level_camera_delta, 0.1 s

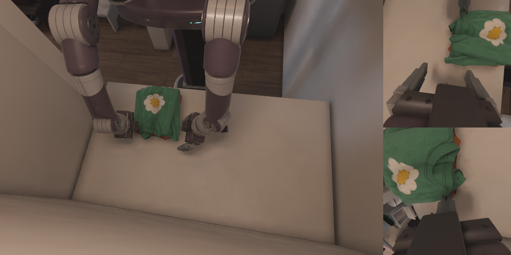R -306 842 319, 3 95 30, -9 30 -95, 3. L -104 812 265, -52 85 7, 15 1 99, 94. Base. Camera 916, -9 94 34, 100 9 0

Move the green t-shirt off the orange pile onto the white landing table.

R499496500500500500502 L500500500 B500500500
